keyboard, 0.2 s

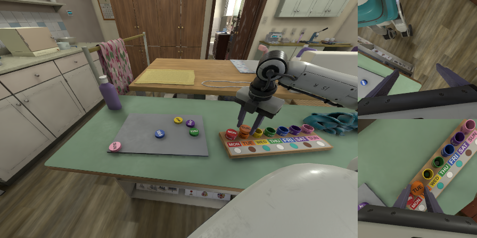R 280 348 358, 15 98 12, 61 0 -79, 45. L -392 177 39, 0 100 0, -85 0 -52, 128. Head -32 40. Camera 1360, 0 64 77, 100 0 0

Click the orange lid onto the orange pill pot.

R> d4 f4 s1 x10
